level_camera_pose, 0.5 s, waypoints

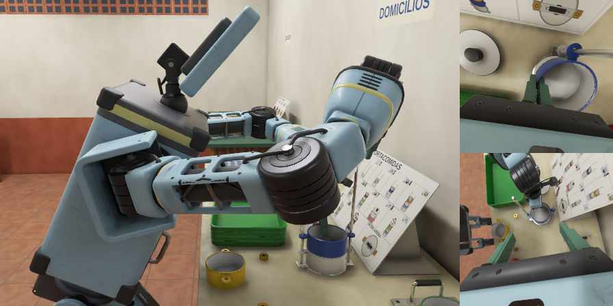R 269 212 809, -4 85 53, 100 0 7, 90. L 279 492 986, 14 99 -2, -5 -1 -100, 4. Base. Camera 580, 0 25 97, 100 0 0
R567553452496585553600500507090 L570623497514599498495499400004 B500500500

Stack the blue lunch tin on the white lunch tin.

L570623497514599499495500400025
